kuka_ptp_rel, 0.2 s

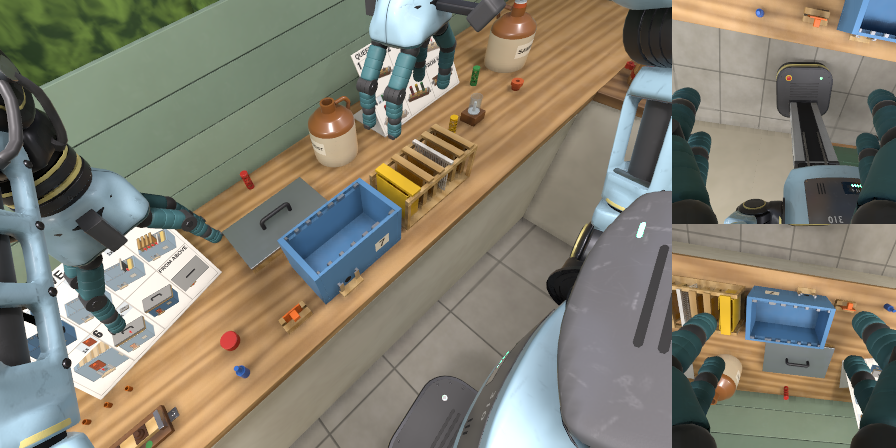R joints 167 23 -133 72 153 -114 -55, 377 -184 1413, 0 0 -100, 1 100 0, 94, tips 19 -55 131, 19 55 132, -19 55 132, -19 -55 132. L joints 145 15 -120 50 -42 115 -58, 477 162 1378, 0 0 -100, 0 -100 0, 112, tips 19 66 131, 19 -66 131, -19 -66 131, -19 66 131. Torso joints 750. Base. Camera 178 133 1673, 46 -36 -81, -75 -64 -15

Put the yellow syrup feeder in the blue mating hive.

R: PTP_REL {A1 -4.77, A2 7.29, A3 4.19, A4 6.43, A5 -7.45, A6 2.93, A7 3.64}
R: GRIP(75.9)
R: SET_thumb({thumb_x 0.0, thumb_y 9.4, thumb_z 0.0})
R: SET_index({index_x 0.0, index_y -9.2, index_z 0.3})
R: SET_middle({middle_x 0.0, middle_y -9.2, middle_z 0.3})
R: SET_ring({ring_x 0.0, ring_y 9.2, ring_z 0.3})
L: PTP_REL {A1 -0.09, A2 -0.02, A3 -0.02, A4 -0.06, A5 -0.03, A6 -0.04, A7 -0.05}
